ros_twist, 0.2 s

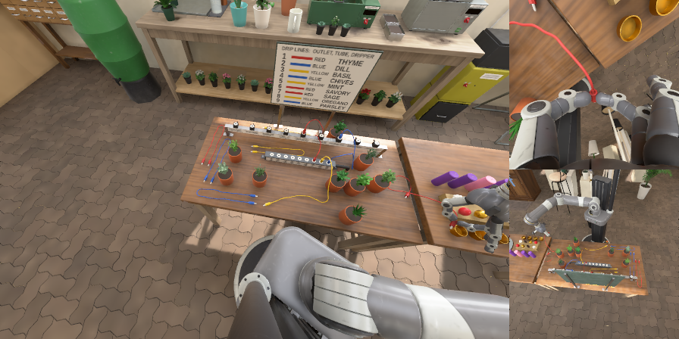R 560 -362 183, -27 -8 -96, -26 -95 15, 7, tips 0 -17 158, 30 98 175, 0 13 161, -30 104 173. Base. Head 35 61. Camera -6 194 857, 40 28 -87, 57 -82 0

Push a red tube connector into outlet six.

twist: {linear: {x: -0.048, y: -0.091, z: 0.065}, angular: {x: 0.04, y: -0.17, z: 0.05}}
gripper: {position: 0.000}
thumb: {thumb_x: 0.000, thumb_y: 0.000, thumb_z: -0.005}
index: {index_x: 0.000, index_y: -0.010, index_z: 0.004}
middle: {middle_x: 0.000, middle_y: -0.005, middle_z: -0.009}
ring: {ring_x: 0.000, ring_y: 0.000, ring_z: 0.000}
cmd_vel: {linear: {x: 0.000, y: 0.000}, angular: {z: 0.00}}
head: {pan: 0.00, tilt: 0.00}
